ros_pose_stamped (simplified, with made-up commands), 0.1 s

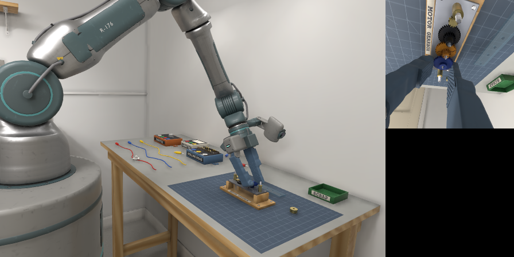R 607 -108 60, 14 -46 -88, 99 2 14, 29. Base. Camera 35 -644 344, 52 84 -17, 85 -52 4
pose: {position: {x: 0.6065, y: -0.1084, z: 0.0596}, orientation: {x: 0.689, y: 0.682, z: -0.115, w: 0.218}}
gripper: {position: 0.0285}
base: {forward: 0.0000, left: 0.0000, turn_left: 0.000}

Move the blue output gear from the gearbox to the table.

pose: {position: {x: 0.6066, y: -0.1083, z: 0.0706}, orientation: {x: 0.689, y: 0.682, z: -0.114, w: 0.218}}
gripper: {position: 0.0000}
base: {forward: 0.0000, left: -0.0001, turn_left: 0.000}
